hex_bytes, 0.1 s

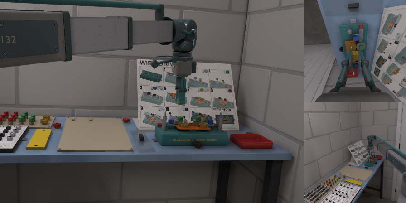R 109 182 1053, 5 100 8, -19 -7 98, 15. Base. Camera 331, 1 19 98, 100 -6 0

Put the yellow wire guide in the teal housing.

7A98068C77EE7F8801E69800800800
